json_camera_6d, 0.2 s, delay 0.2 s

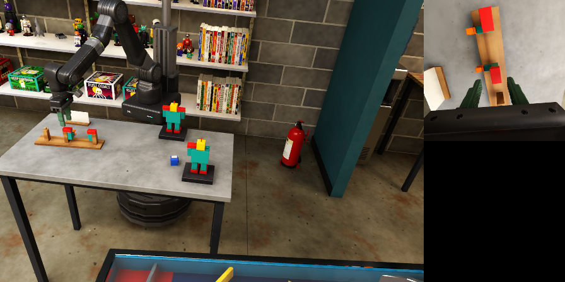R -655 -92 1397, -8 84 54, -8 53 -84, 47. Base. Camera 852, 8 -84 -54
{"arm": {"position": [-0.655, -0.092, 1.397], "rotation": [0.993, 0.111, -0.026, -0.081, 0.532, -0.843], "gripper": 0.047}, "base": [0.000, 0.000, 0.000]}

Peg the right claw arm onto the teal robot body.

{"arm": {"position": [-0.653, -0.091, 1.396], "rotation": [0.993, 0.112, -0.027, -0.083, 0.531, -0.843], "gripper": 0.047}, "base": [0.000, 0.000, 0.000]}
